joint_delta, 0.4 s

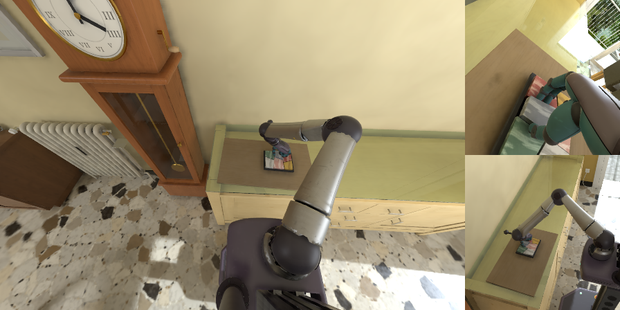R joints 27 70 45 84 94 -79 -37, 579 -98 57, 0 0 -100, -7 -100 0, 40, tips 15 18 124, 24 72 125, 6 74 125, -10 42 56, -22 42 51. Torso joints 848. Base. Camera 16 157 821, 58 3 -82, 5 -100 0

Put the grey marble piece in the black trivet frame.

R508479509517506496495531t500484500i500516500m500514500r500499504l500498505 B500500500
